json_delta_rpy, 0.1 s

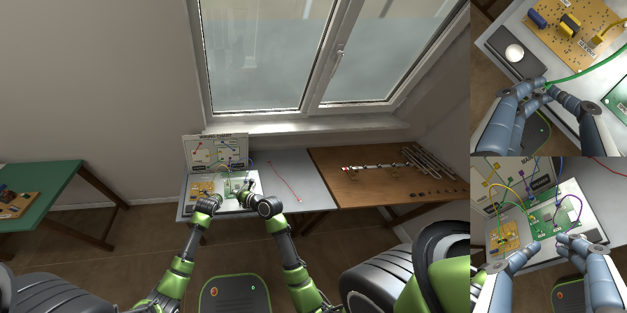R 500 -72 954, 61 6 -79, -21 -95 -23, 23, tips 0 -21 145, 12 20 146, -12 20 147. L 507 108 818, 26 30 -92, 64 -76 -7, 0, tips 0 6 142, 12 -12 147, -12 3 142. Base. Camera 110 -7 1668, 67 -5 -74, -7 -100 0

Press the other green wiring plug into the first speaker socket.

{"left": {"position": {"x": 0.1, "y": -1.0, "z": -0.1}}}
